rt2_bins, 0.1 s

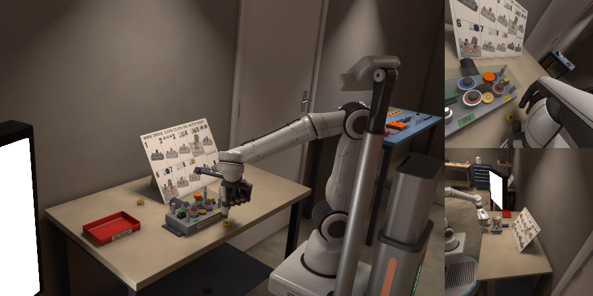R 412 122 63, 1 1 -100, 40 -92 0, 19, tips 24 38 154, 24 95 156, 9 62 105, -14 57 93, -30 55 84. Base. Camera -326 1218 794, 55 -77 -34, -80 -60 6

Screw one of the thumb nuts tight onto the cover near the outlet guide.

0 127 127 121 128 129 113 220 128 128 128 128 128 128 128 128 128 128 128 128 128 128 128 128 128 128
